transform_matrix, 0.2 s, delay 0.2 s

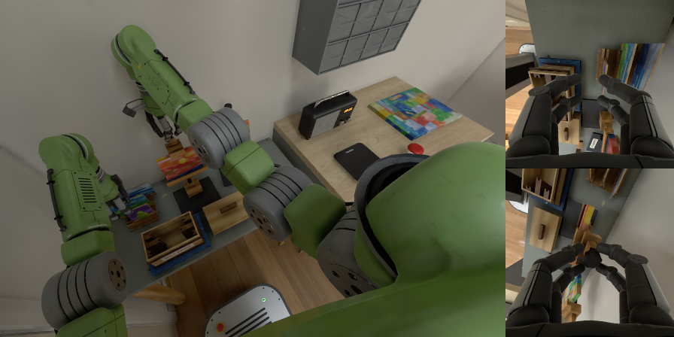R 661 -20 318, -5 3 -100, 91 42 -3, 18, tips 19 -16 147, 18 18 147, -18 17 147, -18 -16 147. L 552 201 180, -9 1 -100, 99 4 -9, 26, tips 19 20 146, 18 -21 147, -18 -21 147, -18 21 146. Base. Camera 100 -33 793, 52 -28 -81, -47 -88 0
right matrix: -0.414 0.909 -0.053 0.661 0.909 0.416 0.033 -0.020 0.053 -0.035 -0.998 0.318; gripper: 0.018; thumb: 0.019 -0.016 0.147; index: 0.018 0.018 0.147; middle: -0.018 0.017 0.147; ring: -0.018 -0.016 0.147
left matrix: -0.040 0.995 -0.092 0.552 0.999 0.041 0.012 0.201 0.016 -0.092 -0.996 0.180; gripper: 0.026; thumb: 0.019 0.020 0.146; index: 0.018 -0.021 0.147; middle: -0.018 -0.021 0.147; ring: -0.018 0.021 0.146
base: 0.000 0.000 0.000

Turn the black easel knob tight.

right matrix: -0.965 0.255 -0.062 0.662 0.254 0.967 0.024 -0.020 0.066 0.007 -0.998 0.318; gripper: 0.016; index: 0.018 0.016 0.147; middle: -0.018 0.016 0.147
left matrix: -0.040 0.995 -0.093 0.552 0.999 0.041 0.013 0.201 0.016 -0.092 -0.996 0.180; thumb: 0.019 0.021 0.146; middle: -0.018 -0.021 0.146
